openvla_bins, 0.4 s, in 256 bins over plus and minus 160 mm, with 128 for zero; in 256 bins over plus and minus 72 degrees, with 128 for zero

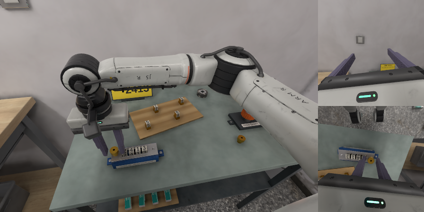R -140 135 428, 0 75 66, -99 10 -11, 40. L -386 -146 154, -2 -61 79, 97 -19 -12, 128. Base. Head -20 41. Camera 454, 0 -75 -66

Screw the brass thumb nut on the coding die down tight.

128 128 128 128 128 128 0 128 128 128 128 128 128 255 128 128 128 128 128
